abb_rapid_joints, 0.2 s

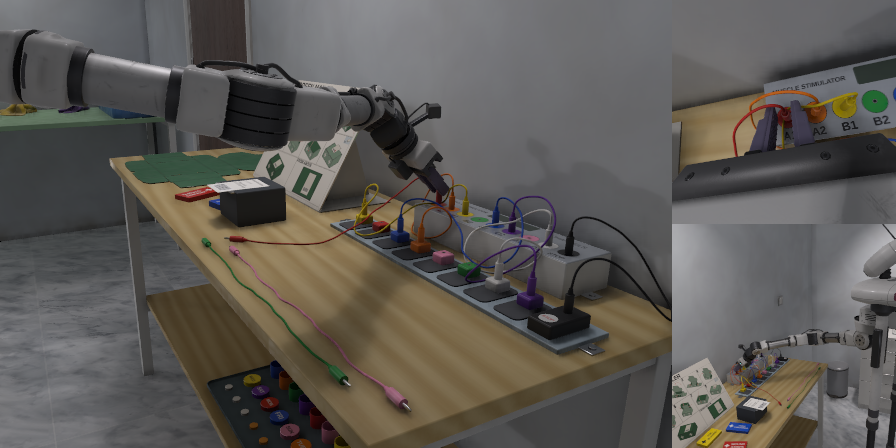R joints 12 78 -90 68 45 -54 52, 968 286 96, 67 20 -72, 29 -96 1, 19. Torso joints 682. Base. Camera 536 -773 368, 20 93 -30, 98 -21 0
MoveAbsJ [11.8,78.0,-89.5,68.1,45.1,-54.5,51.7], vmax, fine, tool0;
g_MoveTo 18.5;
Set_torso [682.4];
Set_base [0.0,0.0,0.0];

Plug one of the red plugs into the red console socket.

MoveAbsJ [12.0,78.4,-88.9,68.4,44.9,-54.6,51.7], vmax, fine, tool0;
Set_base [0.1,0.0,0.0];
